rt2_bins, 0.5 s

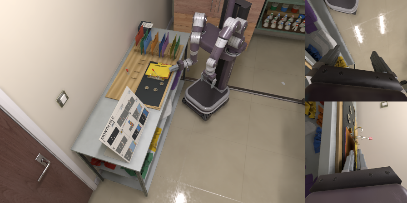R 469 -129 46, 93 -35 -9, 11 2 99, 10. L 403 230 113, 0 0 -100, 0 100 0, 94. Base. Camera 1416 864 1482, -34 -47 -81, -75 65 -6

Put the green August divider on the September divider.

0 98 141 136 128 128 130 229 128 128 128 128 128 128 0 128 128 128
